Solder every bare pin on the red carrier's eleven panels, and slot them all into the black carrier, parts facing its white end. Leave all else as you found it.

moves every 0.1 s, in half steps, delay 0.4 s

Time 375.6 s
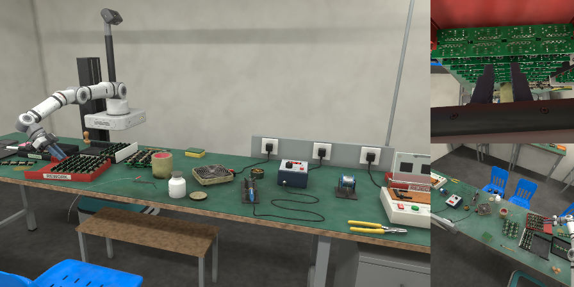C518 R324630591571570491509503600020e305569684

hold
hold
hold
hold
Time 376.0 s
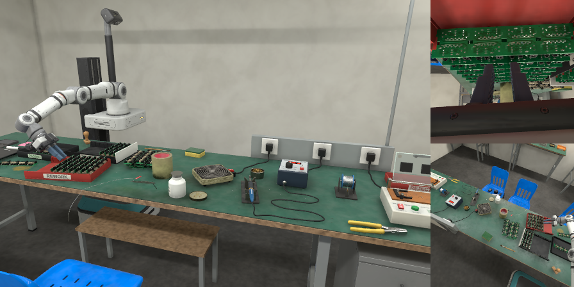C518 R324630591571570491509503600020e306569684

hold
hold
hold
hold
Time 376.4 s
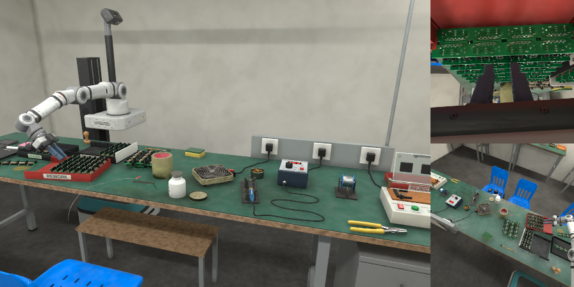C518 R324630591571570491509503600020e306569684

hold
hold
hold
hold
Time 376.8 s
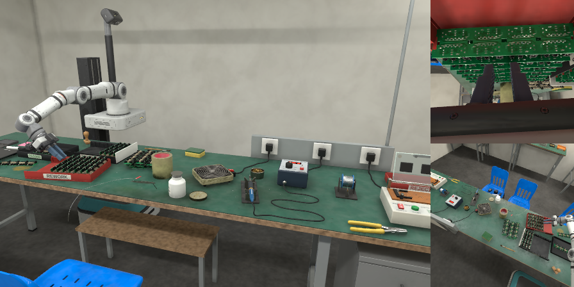C518 R324630591571570491509503600020e306569684

hold
hold
hold
hold
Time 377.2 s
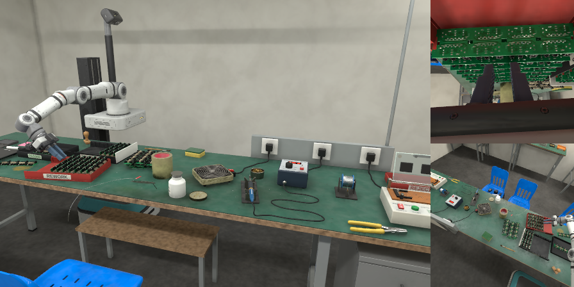C518 R324630591571570491509503600020e306569684

hold
hold
hold
hold
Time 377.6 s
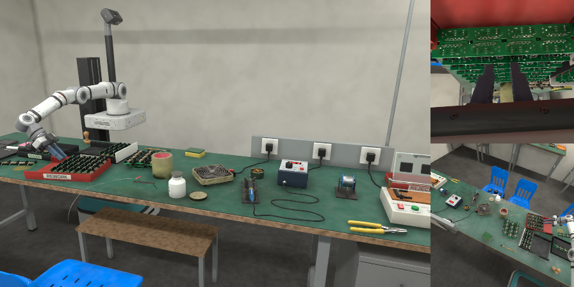C518 R324630591571570491509503600020e306569684

hold
hold
hold
hold
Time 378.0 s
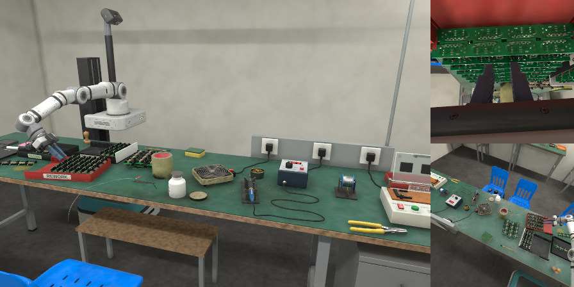C518 R324630591571570491509503600020e306569684

R501500502505512505500
R500500506510524509500
R501494511514530510500
R499498510516532511500
